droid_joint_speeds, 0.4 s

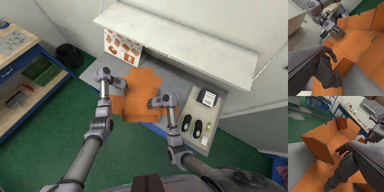R joints 3 -8 106 30 -102 -74, 400 -129 24, 0 0 -100, 14 99 0, 96, tips 15 -12 123, 26 106 124, 5 105 126, -16 106 121, -39 101 104. L joints 39 -4 60 41 -100 -103, 578 106 69, 14 -15 -98, 34 94 -9, 17, tips 15 -24 109, 23 -69 110, 5 -43 74, -11 -40 66, -27 -38 59. Torso joints 551. Base. Head -8 69. Camera 216 -8 788, 36 -5 -93, -14 -99 0

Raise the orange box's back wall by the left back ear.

[0.00, 0.00, 0.00, 0.00, 0.00, 0.00, 0.00, 0.000, 0.000, 0.000, 0.000, 0.000, 0.000, 0.000, 0.000, 0.000, 0.000, 0.000, 0.000, 0.000, 0.000, 0.000, 0.24, 0.00, -0.56, -0.01, 0.24, -0.20, 0.83, 0.000, 0.000, 0.000, 0.000, 0.000, 0.000, 0.000, 0.000, 0.000, 0.000, 0.000, 0.000, 0.000, 0.000, 0.000, 0.000, 0.000, 0.000, 0.000, 0.00, 0.00]
